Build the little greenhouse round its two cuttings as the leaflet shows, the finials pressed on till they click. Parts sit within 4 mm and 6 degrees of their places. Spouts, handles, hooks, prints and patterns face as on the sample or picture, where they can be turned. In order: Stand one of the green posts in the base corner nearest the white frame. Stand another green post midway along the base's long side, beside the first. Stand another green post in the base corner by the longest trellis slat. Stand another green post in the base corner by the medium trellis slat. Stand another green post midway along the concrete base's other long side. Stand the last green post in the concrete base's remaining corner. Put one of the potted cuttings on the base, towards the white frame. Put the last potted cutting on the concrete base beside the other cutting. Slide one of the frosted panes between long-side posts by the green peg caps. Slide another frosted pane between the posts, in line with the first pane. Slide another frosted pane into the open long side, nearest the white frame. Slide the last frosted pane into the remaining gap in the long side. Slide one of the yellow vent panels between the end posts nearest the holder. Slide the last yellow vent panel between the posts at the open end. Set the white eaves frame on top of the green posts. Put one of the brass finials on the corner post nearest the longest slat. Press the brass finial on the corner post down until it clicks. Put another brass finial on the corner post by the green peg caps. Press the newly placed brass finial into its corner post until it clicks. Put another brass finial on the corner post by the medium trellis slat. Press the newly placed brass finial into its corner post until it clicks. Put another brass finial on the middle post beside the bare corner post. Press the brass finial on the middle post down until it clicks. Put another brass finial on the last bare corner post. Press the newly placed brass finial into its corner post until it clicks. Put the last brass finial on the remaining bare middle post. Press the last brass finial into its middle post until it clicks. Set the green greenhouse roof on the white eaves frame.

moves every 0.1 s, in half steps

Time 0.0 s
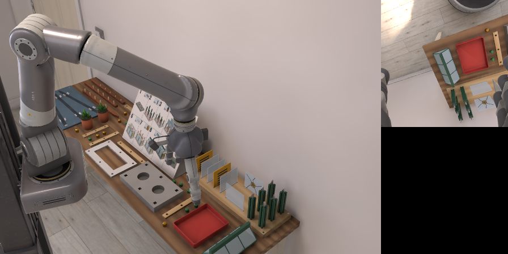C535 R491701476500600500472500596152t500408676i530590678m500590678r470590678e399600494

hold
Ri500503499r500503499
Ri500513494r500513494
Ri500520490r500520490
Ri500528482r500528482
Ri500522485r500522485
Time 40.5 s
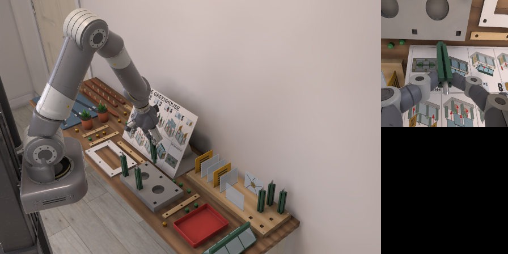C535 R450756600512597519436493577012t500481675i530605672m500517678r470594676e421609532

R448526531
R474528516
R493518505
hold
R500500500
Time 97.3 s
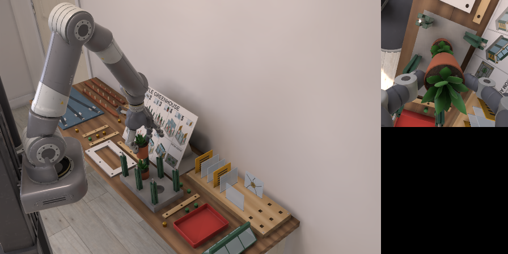C535 R445752583500600502557498582050t500462676i530599675m500535678r470599675e412605532

R566494418498534498500
R564514419498534498500
R554546434498528500500
R540576452500520500500
R523596475500510500500
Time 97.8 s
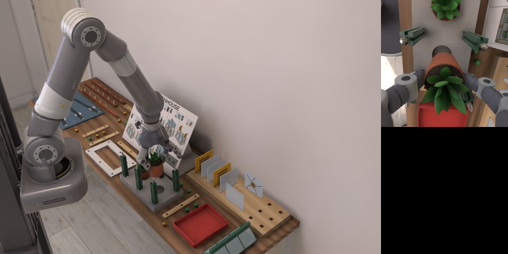C535 R459764565500600502576499565050t500462676i530599675m500535678r470599675e420608529

R509598491500504498500
R500578500
R496552501
R498524500
hold
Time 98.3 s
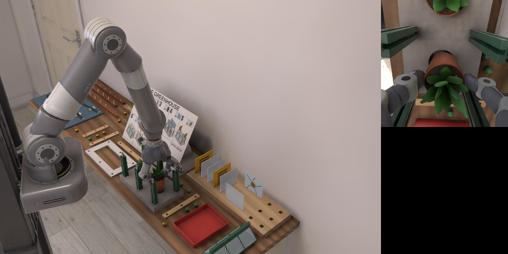C535 R459779565501600501577498564050t500462676i530599675m500535678r470599675e433618538

hold
R498500500
hold
R498504498
R496506497
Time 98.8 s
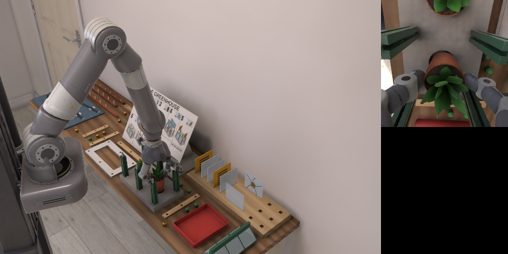C535 R459780565501600501577498564050t500462676i530599675m500535678r470599675e433618538

R496508497
R500510498
R500510500
R500510502
R500510500
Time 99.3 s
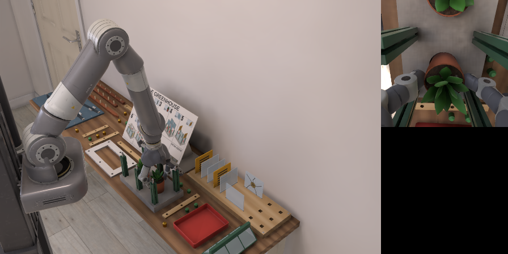C535 R459783564501600501577498564050t500462676i530599675m500535678r470599675e434620540

R500510500
R500510500
R500510500
R500510498
R500510500
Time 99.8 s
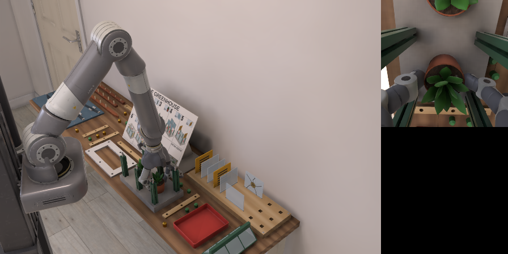C535 R459786564501600501577498564050t500462676i530599675m500535678r470599675e436622542

R500510500
R500508500
R500506500
hold
R500500500
hold
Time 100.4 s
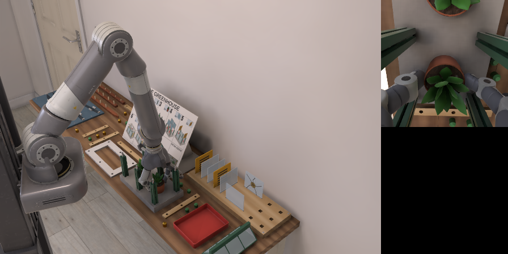C535 R458787564501600501577498564050t500462675i530599675m500535677r470599675e437623543

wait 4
R500502500t500507499m500490498
Rt500501500m500499500
Rt500499500m500501500
R500496500t500497500m500502500
R500472500t500496500m500503500
R500442500t500493500i500506497m500507500r500506497
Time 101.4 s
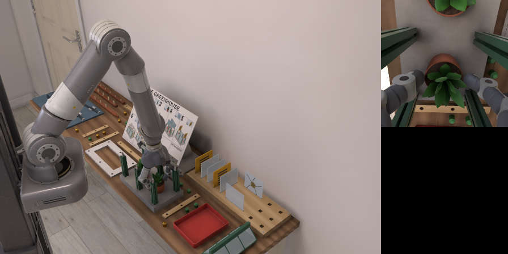C535 R459782564501600502577498564057t500459676i530599675m500539678r470599675e435621541

R500416500t500492500i500514491r500514491
R500406500t500495500i500515491r500518488
R502422500i500513491r500515489
R500448500i500513490r500511491
R500476500r500508493
